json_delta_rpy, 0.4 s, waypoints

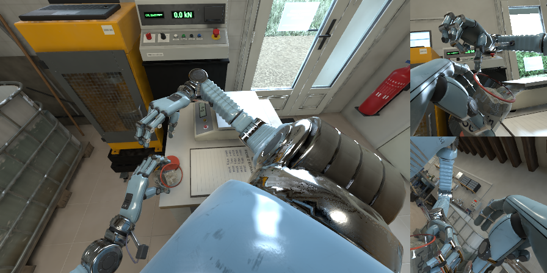R 390 -200 211, -4 51 -86, -10 85 51, 99, tips 16 31 129, 26 146 128, 7 146 127, -10 63 71, -21 60 61. L 329 -148 98, -11 -73 -67, -59 59 -55, 79, tips 15 -41 128, 25 -137 128, 6 -135 128, -11 -132 123, -28 -134 107. Camera 74 -59 583, 42 -49 -76, -76 -65 0

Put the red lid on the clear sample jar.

{"right": {"position": {"x": 14.0, "y": -11.4, "z": -46.0}, "rotation": {"roll": -12.6, "pitch": -2.2, "yaw": 10.1}, "thumb": {"thumb_x": 0.4, "thumb_y": 0.6, "thumb_z": 0.0}, "index": {"index_x": -0.1, "index_y": 0.0, "index_z": 0.1}, "middle": {"middle_x": -0.2, "middle_y": 0.1, "middle_z": -0.3}, "ring": {"ring_x": -0.4, "ring_y": 0.3, "ring_z": -0.6}, "little": {"little_x": 0.8, "little_y": 0.0, "little_z": 1.3}}, "left": {"position": {"x": -61.6, "y": -23.7, "z": -8.8}, "rotation": {"roll": -1.4, "pitch": 15.1, "yaw": -6.7}, "grip": 0.59, "thumb": {"thumb_x": 0.7, "thumb_y": -15.6, "thumb_z": 0.7}, "index": {"index_x": 0.0, "index_y": 19.0, "index_z": 2.0}, "middle": {"middle_x": -1.0, "middle_y": 9.0, "middle_z": 0.0}, "ring": {"ring_x": 0.1, "ring_y": 4.5, "ring_z": 0.4}, "little": {"little_x": 0.0, "little_y": -0.4, "little_z": 0.0}}}
